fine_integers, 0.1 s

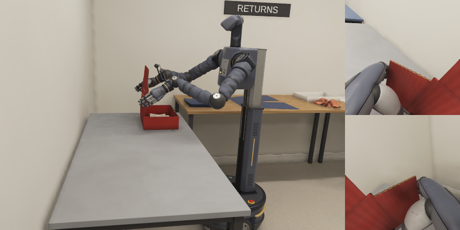R 666 -218 201, 72 35 -60, 42 -91 -3, 96, tips 15 -12 123, 21 105 125, 4 106 125, -13 107 122, -28 103 103. L 679 155 201, 69 -40 -60, -48 -88 3, 96, tips 15 12 123, 21 -106 124, 4 -106 125, -13 -107 122, -28 -105 102. Base. Camera 881 1979 586, -20 -95 -25, -98 20 3
66589,-21761,20064,-25712,-5460,-12708,9600,1504,-1233,12284,2077,10461,12452,364,10584,12546,-1283,10707,12181,-2770,10315,10290,67874,15513,20069,25313,-6278,12523,9600,1496,1225,12296,2100,-10572,12419,388,-10646,12538,-1273,-10683,12152,-2805,-10458,10208,0,0,0

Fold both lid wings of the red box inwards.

64809,-19961,20069,-26019,-4837,-12873,9600,1511,-1188,12265,2105,10627,12402,369,10600,12544,-1277,10704,12184,-2795,10410,10271,66006,13930,20159,25620,-5750,12687,9600,1506,1254,12255,2117,-10613,12443,393,-10661,12536,-1266,-10685,12176,-2798,-10473,10201,-2,0,1
